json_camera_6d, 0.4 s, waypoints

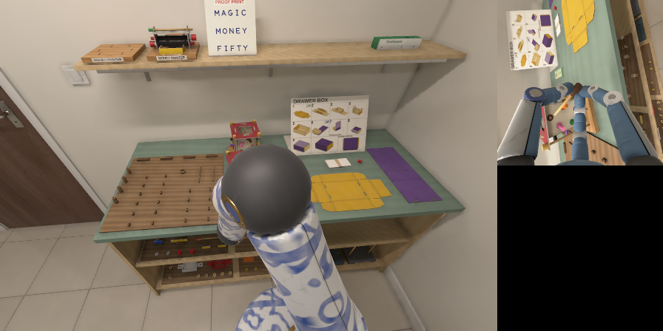R 79 141 744, 48 -7 88, -51 79 34, 5, tips 0 -19 146, 6 3 145, -5 2 145. Base. Head -2 43. Camera 1563, 0 -73 -68
{"arm": {"position": [0.079, 0.141, 0.744], "rotation": [0.712, 0.613, -0.342, -0.515, 0.787, 0.340], "gripper": 0.005, "thumb": [0.000, -0.019, 0.146], "index": [0.006, 0.003, 0.145], "middle": [-0.005, 0.002, 0.145]}, "base": [0.000, 0.000, 0.000], "head": [-0.029, 0.754]}

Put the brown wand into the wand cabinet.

{"arm": {"position": [0.065, 0.123, 0.762], "rotation": [0.701, 0.629, -0.335, -0.523, 0.774, 0.357], "gripper": 0.004, "thumb": [0.000, -0.008, 0.141], "index": [-0.009, -0.004, 0.136], "middle": [0.009, -0.005, 0.136]}, "base": [0.000, 0.000, 0.000], "head": [-0.030, 0.753]}
